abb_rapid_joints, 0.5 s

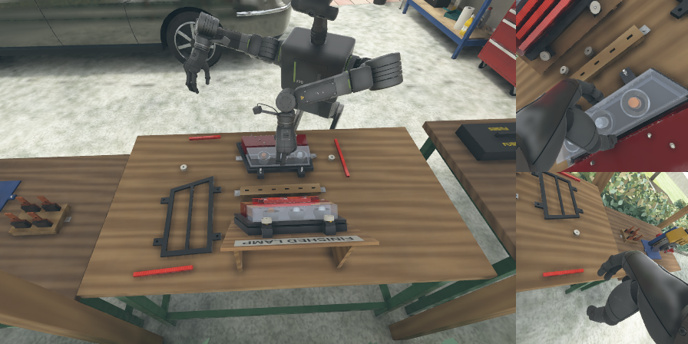R joints 140 79 -97 120 85 -90 48, 433 -358 207, -1 0 -100, 99 -14 -1, 55, tips 15 12 124, 23 81 125, 6 81 125, -10 41 66, -21 39 60. L joints 131 15 -120 97 98 -71 106, 512 38 63, -23 -16 -96, -83 -48 28, 54, tips 14 -12 124, 23 -80 126, 6 -80 125, -10 -42 56, -22 -42 51. Torso joints 176. Base. Camera 1151 280 783, -56 -29 -77, -46 89 -1
T_ROB_R: MoveAbsJ [140.0,79.0,-97.1,120.4,85.4,-89.9,47.8], vmax, fine, tool0;
T_ROB_R: g_MoveTo 54.6;
T_ROB_R: Set_thumb [15.3,11.8,124.2];
T_ROB_R: Set_index [23.4,81.4,125.4];
T_ROB_R: Set_middle [6.4,81.4,125.0];
T_ROB_R: Set_ring [-10.3,40.7,66.3];
T_ROB_R: Set_little [-21.5,38.8,59.8];
T_ROB_L: MoveAbsJ [131.1,15.1,-120.2,97.2,97.6,-71.1,106.4], vmax, fine, tool0;
T_ROB_L: g_MoveTo 53.8;
T_ROB_L: Set_thumb [14.5,-11.5,124.4];
T_ROB_L: Set_index [23.4,-80.2,125.5];
T_ROB_L: Set_middle [6.0,-80.4,125.2];
T_ROB_L: Set_ring [-9.9,-42.3,56.1];
T_ROB_L: Set_little [-21.8,-41.9,50.9];
Set_torso [176.2];
Set_base [0.0,0.0,0.0];

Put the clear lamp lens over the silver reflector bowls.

T_ROB_R: MoveAbsJ [140.0,78.9,-97.1,120.4,85.4,-90.0,47.9], vmax, fine, tool0;
T_ROB_R: g_MoveTo 54.4;
T_ROB_R: Set_thumb [15.3,11.9,124.2];
T_ROB_R: Set_index [23.5,82.0,125.4];
T_ROB_R: Set_middle [6.3,81.6,125.0];
T_ROB_R: Set_ring [-10.4,40.6,65.7];
T_ROB_R: Set_little [-21.2,38.8,60.0];
T_ROB_L: MoveAbsJ [131.6,14.2,-120.9,98.0,95.6,-71.2,108.1], vmax, fine, tool0;
T_ROB_L: g_MoveTo 38.8;
T_ROB_L: Set_thumb [16.3,-29.5,122.4];
T_ROB_L: Set_index [22.7,-70.0,124.5];
T_ROB_L: Set_middle [5.6,-71.1,123.3];
T_ROB_L: Set_ring [-9.9,-43.1,55.2];
T_ROB_L: Set_little [-21.5,-41.9,50.8];
